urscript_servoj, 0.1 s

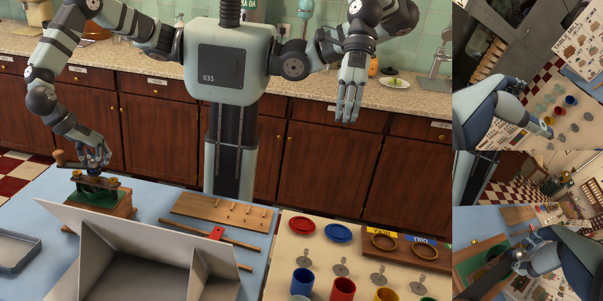R joints 129 22 -8 88 -41 -57 -99, 464 -247 205, -1 0 -100, -32 95 0, 34, tips 13 16 105, 20 63 105, 5 62 106, -8 34 54. L joints 171 61 45 111 78 -17 -46, 438 343 445, 0 0 -100, -100 0 0, 81, tips 13 10 103, 18 -89 104, 3 -89 105, -11 -90 102. Torso joints 814. Base. Camera 1241 282 776, -84 -19 -51, -25 97 6
servoj([2.2490, 0.3798, -0.1472, 1.5331, -0.7078, -0.9891, -1.7211]) # right
rq_move(149) # right
set_thumb([0.013, 0.016, 0.105]) # right
set_index([0.020, 0.063, 0.105]) # right
set_middle([0.005, 0.062, 0.106]) # right
set_ring([-0.008, 0.034, 0.054]) # right
servoj([2.9878, 1.0568, 0.7881, 1.9287, 1.3685, -0.2982, -0.8115]) # left
rq_move(0) # left
set_thumb([0.013, 0.010, 0.103]) # left
set_index([0.018, -0.089, 0.104]) # left
set_middle([0.003, -0.089, 0.105]) # left
set_ring([-0.011, -0.090, 0.102]) # left
set_torso([0.814])
set_base([0.000, 0.000, 0.0000])

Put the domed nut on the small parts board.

servoj([2.3843, 0.4499, -0.1726, 1.7623, -0.5482, -0.6583, -1.5312]) # right
rq_move(150) # right
set_index([0.020, 0.063, 0.106]) # right
set_middle([0.005, 0.062, 0.105]) # right
set_ring([-0.008, 0.034, 0.055]) # right
servoj([2.9865, 1.0578, 0.7874, 1.9302, 1.3673, -0.2961, -0.8108]) # left
set_base([0.000, 0.000, 0.0003])
